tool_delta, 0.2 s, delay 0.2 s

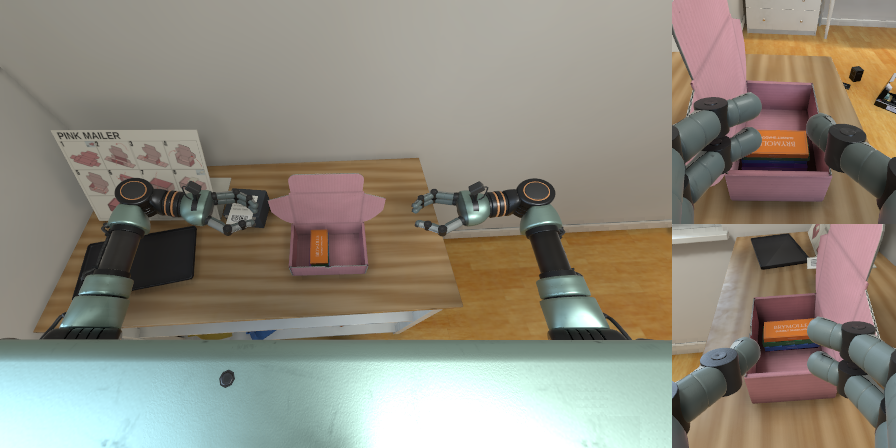R 208 525 327, -96 29 0, 0 0 100, 28, tips 0 -23 145, 12 22 146, -12 22 147. L -208 527 328, 96 28 0, 0 -1 -100, 26, tips 0 22 145, 12 -21 147, -12 -21 147. Base. Head 0 60. Camera 769, 0 87 50, 100 0 0

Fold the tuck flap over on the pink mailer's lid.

R500491494500500499500t500500500i500500500m500499500 L506508504500499501501t500500500i500500500m500500500 B506507514
